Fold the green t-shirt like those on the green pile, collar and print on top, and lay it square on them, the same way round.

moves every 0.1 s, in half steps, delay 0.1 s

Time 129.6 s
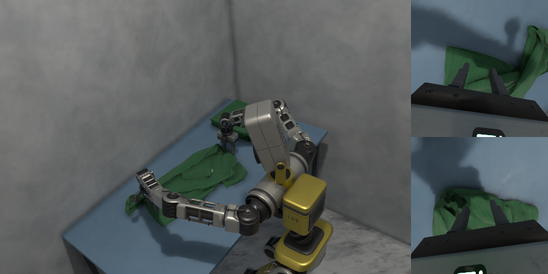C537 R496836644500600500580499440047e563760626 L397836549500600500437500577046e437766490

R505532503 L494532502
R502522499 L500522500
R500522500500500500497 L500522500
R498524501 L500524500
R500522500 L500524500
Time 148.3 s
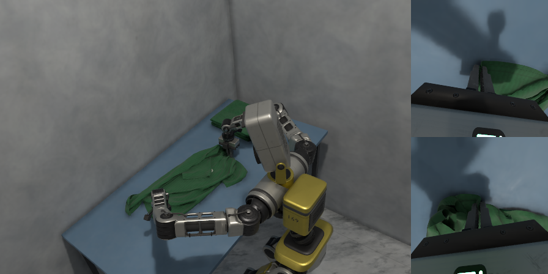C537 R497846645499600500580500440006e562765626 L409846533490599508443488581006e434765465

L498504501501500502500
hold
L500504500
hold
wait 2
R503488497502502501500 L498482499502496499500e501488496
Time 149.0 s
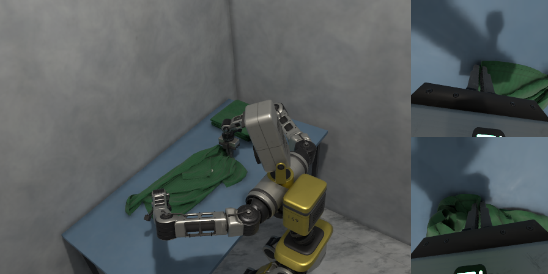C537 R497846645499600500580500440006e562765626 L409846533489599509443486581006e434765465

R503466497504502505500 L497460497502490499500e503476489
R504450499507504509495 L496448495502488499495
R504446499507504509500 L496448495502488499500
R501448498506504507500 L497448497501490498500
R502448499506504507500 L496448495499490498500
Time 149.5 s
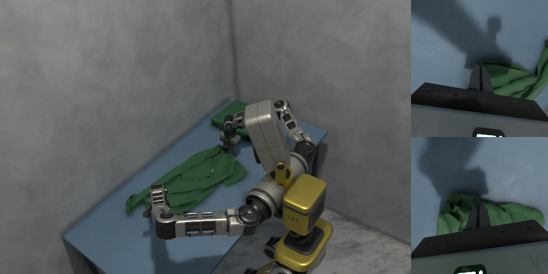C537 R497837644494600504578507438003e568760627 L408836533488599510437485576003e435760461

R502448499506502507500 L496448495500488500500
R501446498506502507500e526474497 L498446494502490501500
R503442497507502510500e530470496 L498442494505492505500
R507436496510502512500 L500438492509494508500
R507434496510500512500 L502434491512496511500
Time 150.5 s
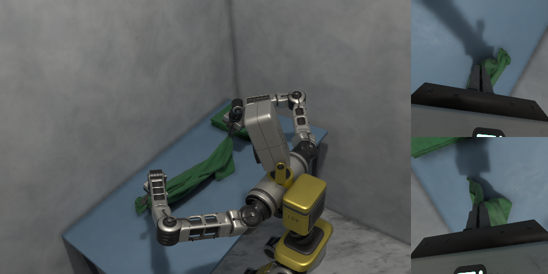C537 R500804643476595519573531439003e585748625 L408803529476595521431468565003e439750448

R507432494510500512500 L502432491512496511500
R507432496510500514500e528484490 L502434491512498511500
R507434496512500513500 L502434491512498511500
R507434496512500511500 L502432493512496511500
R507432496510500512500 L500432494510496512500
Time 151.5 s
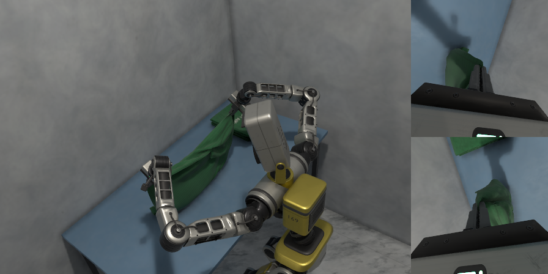C537 R504768640456582536563557447003e598743620 L408768525456582537438443553003e446744437

R510432491510502512500e516484489 L506432490510498512500
R513434488510502512500e516488489 L511434487510500512500
R516436489510500512500 L515436485510500512500
R515434487510500512500 L515436485510500512500
R515434487510500512500 L515434487510500512500
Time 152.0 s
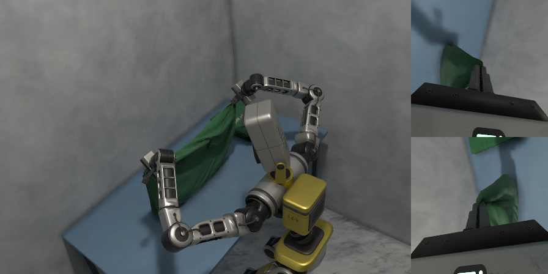C537 R507748638446572544555569454003e602740618 L411748521446572545445430545003e449742434

R515434487512500511500 L515434485510500512500
R516434489512500511500 L515434485510500512500
R515434487510500512500 L515434485510498512500
R515434487510500512500 L515434485510498512500e513482494
R515434487510500512500 L515434485510500512500e515480494
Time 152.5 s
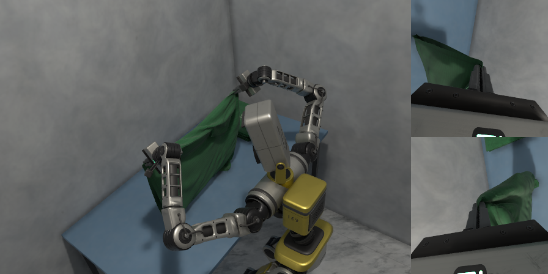C537 R512730634439561550547579461003e604737616 L415730518439561550453421538003e451739432

R515434487510500512500e497492497 L515434485510500512500e510486499
R515434487510500512500e490496501 L515434487510500512500e502492506
R516436489510500512500e491492498 L513434488510500512500
R517434487510502512500 L515436485510500512500
R517432487512502513500 L516434485510500512500
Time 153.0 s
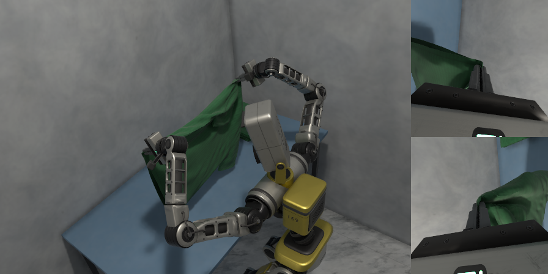C537 R516712631433550555538587468003e603734614 L419712514433550555461413531003e453735432

R515436487512500511500e491488496 L515438485510500512500e501488510
R509462493506500507500e488496501 L508462491e497496511
L499488498
hold
hold
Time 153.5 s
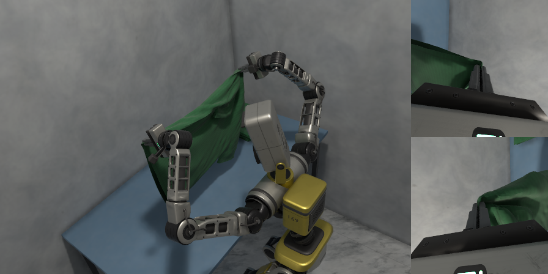C537 R519700628430541558532591473003e601732613 L422699511430541558468409526003e454733434

hold
R500500500
hold
hold
hold
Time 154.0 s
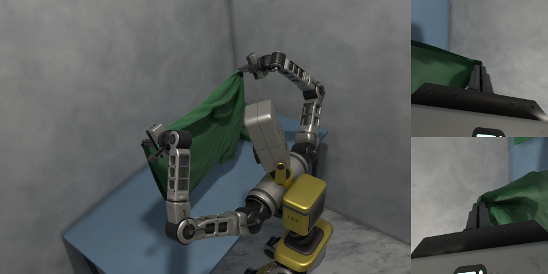C537 R519700628430541558531591473003e601732613 L422699511430541558468409526003e454733434

hold
hold
hold
hold
hold
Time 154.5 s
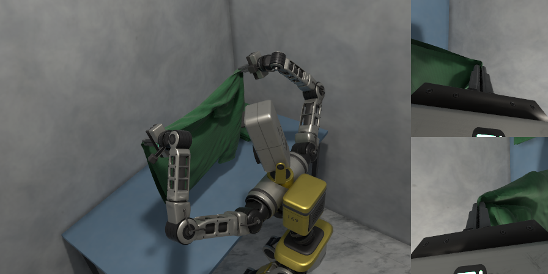C537 R519700628430541558531591473003e601732613 L422699511430541558468409526003e454733434

hold
hold
hold
hold
hold
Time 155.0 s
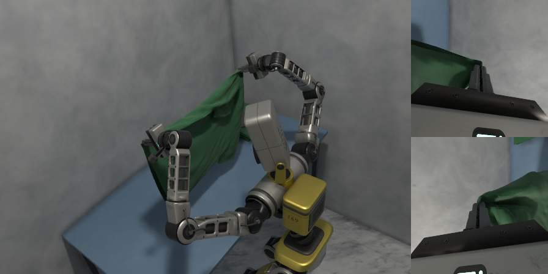C537 R519700628430541558531591473003e601732613 L422699511430541558468409526003e454733434

R512498492 L511500488
R525498485 L521500479
R531498479 L526498474
R529500479 L526498474
R528500482 L524500474
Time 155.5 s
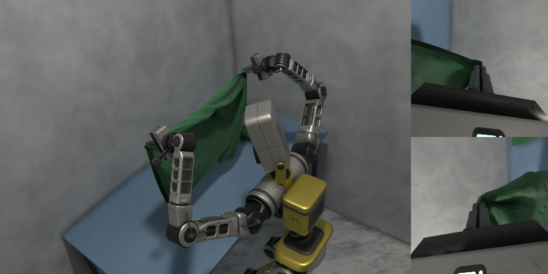C537 R524700625430541558531591473003e603732613 L426699507430541558468409526003e455734432

R530500481 L524500474
R530500481 L524500474
R528500482 L524500476
R527498480 L523500477
R529498479 L524500474e499506496
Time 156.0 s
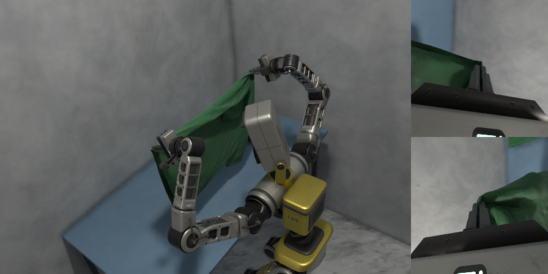C537 R531700620430541558531591473003e607734612 L433699500430541558468409526003e456735429

R530500481e505506503 L524500474
R529500484 L523500477
R527500484 L523500477
R529498479 L524500474
R529500479 L524500474
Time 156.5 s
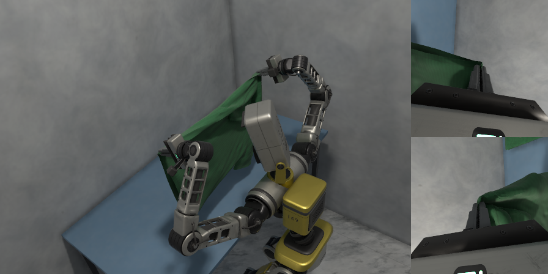C537 R539700614430541558531591473003e609735612 L439700494430541558468409526003e457736427

R526500482 L523498477
R516500489 L515500485
L505500495
R501500502
hold
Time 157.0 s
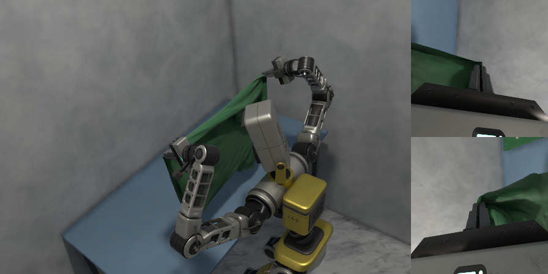C537 R544700611430541558531591473003e611735611 L443700490430541558468409526003e458736425

hold
hold
hold
hold
hold
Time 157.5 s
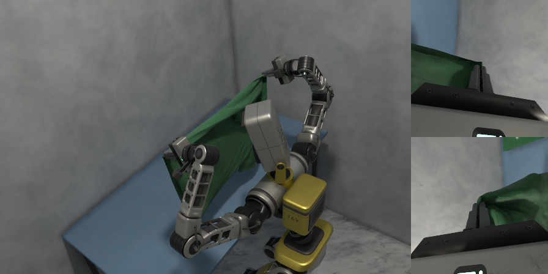C537 R544700611430541558531591473003e611735611 L443700490430541558468409526003e458736425

hold
hold
hold
hold
hold
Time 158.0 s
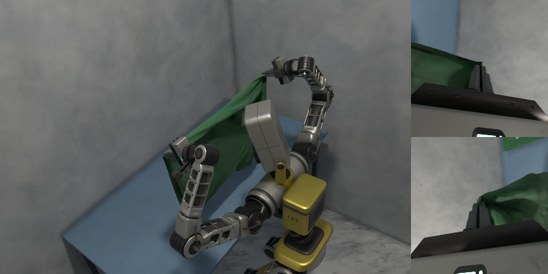C537 R544700611430541558531591473003e611735611 L443700490430541558468409526003e458736425

hold
hold
hold
hold
hold
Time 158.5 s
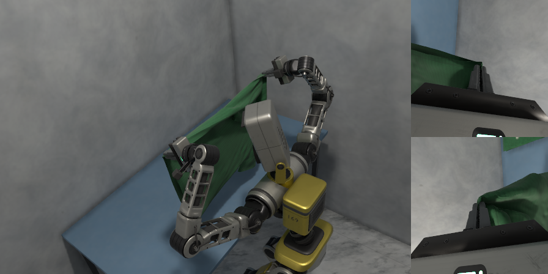C537 R544700611430541558531591473003e611735611 L443700490430541558468409526003e458736425

hold
hold
hold
hold
hold
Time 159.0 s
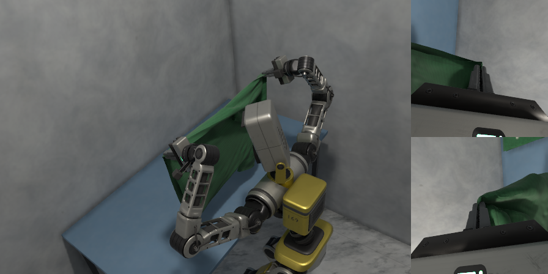C537 R544700611430541558531591473003e611735611 L443700490430541558468409526003e458736425

hold
hold
hold
hold
hold
hold
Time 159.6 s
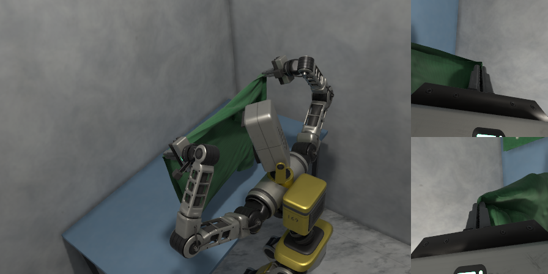C537 R544700611430541558531591473003e611735611 L443700490430541558468409526003e458736425

hold
hold
hold
hold
R500502500 L500482500501498504500
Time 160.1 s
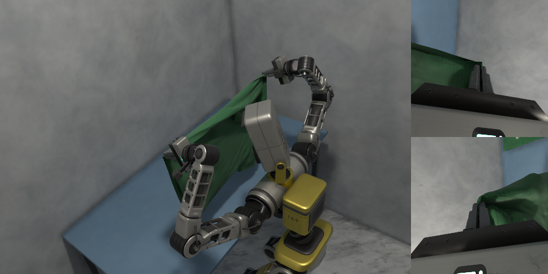C537 R544700611430541558531591473003e611735611 L443700490430541558468409526003e458736425

R500506500 L501462502504498505500
R500508500 L503454503504500507500
R500508500 L503456503504500507500
R500506500 L501456502506500507500
R500506500 L501456502505500505500
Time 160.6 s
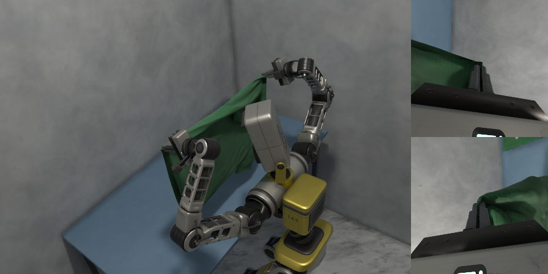C537 R544701611430541558531591473003e611736612 L444692490428538559471407524003e459731428

R500508500 L501456502505500505500
R500508500 L502456501504500507500
R499506498 L502456501504498507500
R499506498 L501456504506498507500
R500508500 L501456504506500507500e517478508
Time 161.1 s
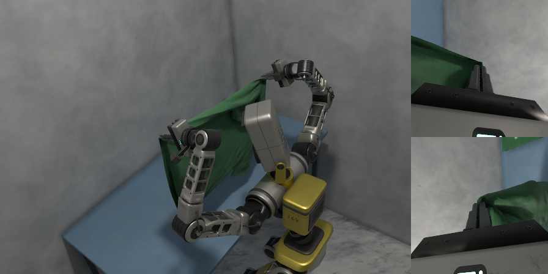C537 R543703611430541558531591473003e612737612 L444679491427531560476405520003e461725433

R500508500 L501460502504500505500
R502504499 L502474499
hold
hold
hold
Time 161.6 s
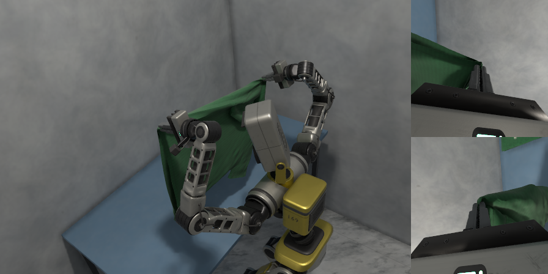C537 R543705611430541558531591473003e612738612 L445671492426528561479404518003e464720435

L500500500501500502500
B498500500
B489500500
B475500500
B460500501
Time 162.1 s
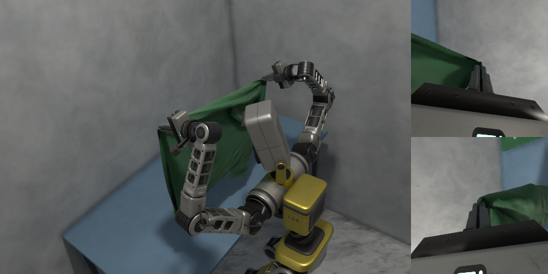C537 R544705610430542558532591473003e613738611 L445671491426527561479404518003e465721433

B449500501
B444500501
B444500500
B450500500
B461500500
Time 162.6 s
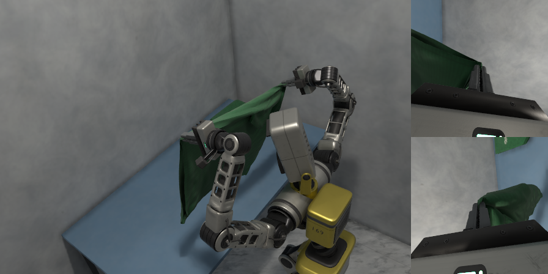C537 R565705593430541558531591474003e634738595 L466671473425527561479404517003e486721416

B476500501
hold
L493502504
hold
hold
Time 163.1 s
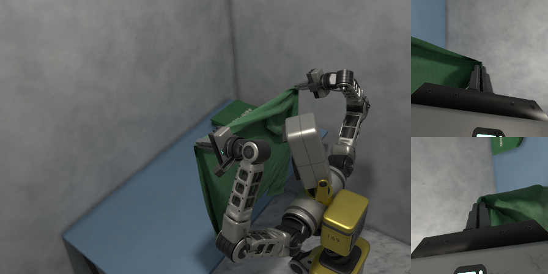C537 R574705585430541558531591474003e643738587 L476671466425527561479404517003e495721409

hold
hold
hold
R500500500 L500500500
hold
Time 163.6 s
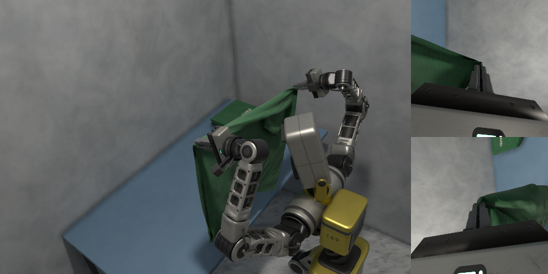C537 R574705586430541558532591473003e642738587 L475671466425527561479404517003e495721409

hold
hold
hold
hold
hold
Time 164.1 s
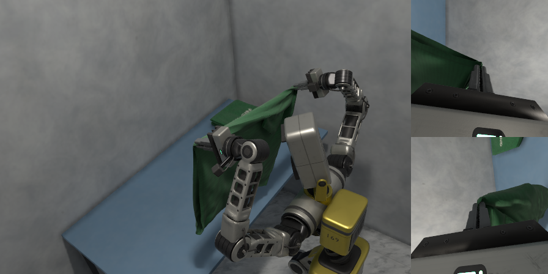C537 R574705586430541558532591473003e642738587 L475671466425527561479404517003e495721409

R500508500e500508500 L500508500e500508500
R500522500e500524500 L500522500e500522500
R501536502e500538500 L499536498e500536500
R501546502e502546501 L499546498e498546499
R500552500e504550501 L500552500e496550495
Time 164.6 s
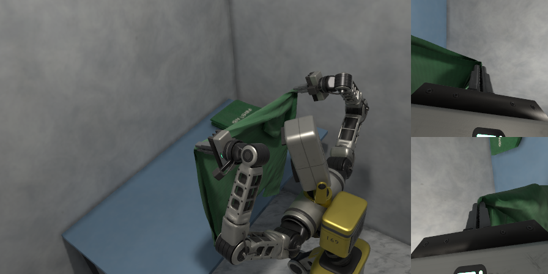C537 R574708586430541558532591474003e642743587 L475675466425527561479404517003e495726409

R500550500e502548501 L500550500e497548497
R502544499e500544500 L500544500e500542500
R502542501e500542500 L499542498e500542500
R500540500e500540500 L499538498e502540499
R500540500e500540500 L499538498e502540499
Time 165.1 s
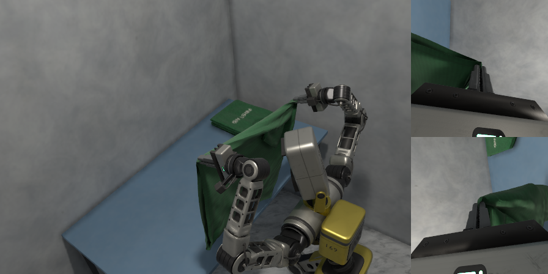C537 R574723586430541558532591474003e643756588 L475689466425527561479404517003e494738408

R500540500e500540500 L500540500e500540500
R502538501e500540500 L500540500e500540500
R502534501e498538499 L500534500e503536503
R500524500e495528497 L500524500e506528507
R500510500
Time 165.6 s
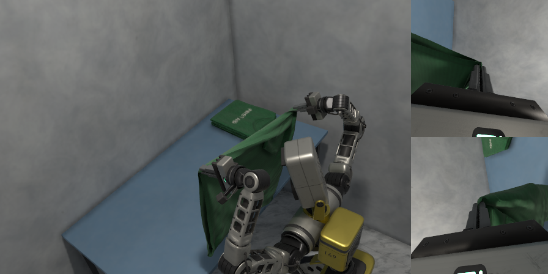C537 R574733586430541558532591473003e643767588 L475700466425527561479404517003e494749408

hold
hold
hold
hold
hold
